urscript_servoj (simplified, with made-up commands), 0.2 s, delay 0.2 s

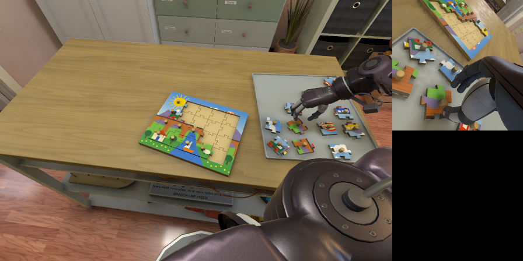R joints 85 111 -108 80 137 -65 -95, 234 -540 56, 0 0 -100, 70 72 0, 30, tips 12 18 104, 20 60 105, 5 60 105, -8 34 55, -18 33 50. Torso joints 620. Base. Head -34 55. Camera 109 -45 530, 47 -32 -82, -57 -82 0
servoj([1.4748, 1.9324, -1.8789, 1.3920, 2.3824, -1.1419, -1.6570])
rq_move(161)
set_thumb([0.012, 0.018, 0.104])
set_index([0.020, 0.060, 0.105])
set_middle([0.005, 0.060, 0.105])
set_ring([-0.008, 0.034, 0.055])
set_little([-0.018, 0.033, 0.050])
set_torso([0.620])
set_base([0.000, 0.000, 0.0000])
set_head([-0.6018, 0.9578])

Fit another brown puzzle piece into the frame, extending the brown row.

servoj([1.4998, 1.8991, -1.9842, 1.3548, 2.4320, -1.0909, -1.7248])
rq_move(203)
set_thumb([0.013, 0.025, 0.104])
set_index([0.020, 0.051, 0.106])
set_middle([0.005, 0.054, 0.105])
set_base([0.000, 0.000, 0.0001])
